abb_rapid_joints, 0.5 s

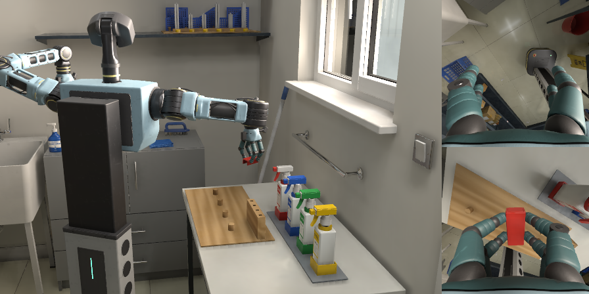R joints 65 77 -73 99 -98 83 -35, 448 -412 226, 1 -1 -100, -54 -84 1, 23, tips 19 -19 130, 19 20 131, -19 20 131, -19 -19 131. L joints 29 111 -13 117 114 -96 111, 341 410 436, 0 0 -100, 0 -100 0, 112, tips 19 66 131, 19 -66 131, -19 -66 131, -19 66 131. Torso joints 830. Base. Camera -1424 -888 840, 91 30 -28, 31 -95 0
T_ROB_R: MoveAbsJ [64.6,76.7,-73.2,99.2,-97.7,82.8,-35.3], vmax, fine, tool0;
T_ROB_R: g_MoveTo 22.6;
T_ROB_R: Set_thumb [19.1,-18.9,129.7];
T_ROB_R: Set_index [18.6,19.8,131.2];
T_ROB_R: Set_middle [-18.6,19.8,131.1];
T_ROB_R: Set_ring [-18.6,-19.0,130.7];
T_ROB_L: MoveAbsJ [29.2,111.0,-13.4,117.5,114.4,-96.3,111.1], vmax, fine, tool0;
T_ROB_L: g_MoveTo 111.7;
T_ROB_L: Set_thumb [18.6,66.1,131.0];
T_ROB_L: Set_index [18.6,-66.1,131.0];
T_ROB_L: Set_middle [-18.6,-66.1,131.0];
T_ROB_L: Set_ring [-18.6,66.1,131.0];
Set_torso [829.9];
Set_base [0.0,0.0,0.0];

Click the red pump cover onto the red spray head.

T_ROB_R: MoveAbsJ [64.4,93.9,-69.6,93.5,-89.5,84.6,-32.4], vmax, fine, tool0;
T_ROB_R: g_MoveTo 7.9;
T_ROB_R: Set_thumb [18.1,12.1,112.8];
T_ROB_R: Set_index [18.6,-27.7,94.5];
T_ROB_R: Set_middle [-18.6,-27.5,95.4];
T_ROB_R: Set_ring [-18.6,26.8,95.3];
T_ROB_L: MoveAbsJ [29.0,110.9,-13.2,117.4,114.3,-96.3,111.1], vmax, fine, tool0;
